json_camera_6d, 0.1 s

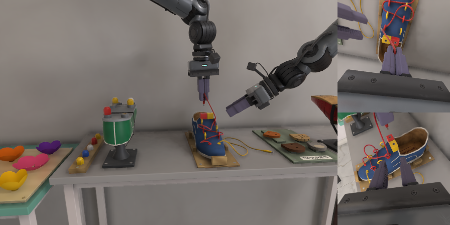R 211 -7 759, -78 53 33, 24 -24 94, 30. L 119 -54 768, 6 96 28, -100 8 -5, 6. Base. Camera 311, -2 -97 -24
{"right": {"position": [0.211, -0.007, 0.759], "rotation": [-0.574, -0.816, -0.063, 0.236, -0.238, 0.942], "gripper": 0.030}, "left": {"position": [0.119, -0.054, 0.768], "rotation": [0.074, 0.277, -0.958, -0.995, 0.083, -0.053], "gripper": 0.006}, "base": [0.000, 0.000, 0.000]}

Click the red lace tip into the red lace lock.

{"right": {"position": [0.210, -0.006, 0.759], "rotation": [-0.574, -0.816, -0.062, 0.236, -0.238, 0.942], "gripper": 0.030}, "left": {"position": [0.119, -0.047, 0.770], "rotation": [0.142, 0.231, -0.962, -0.990, 0.052, -0.133], "gripper": 0.000}, "base": [0.000, 0.000, 0.000]}
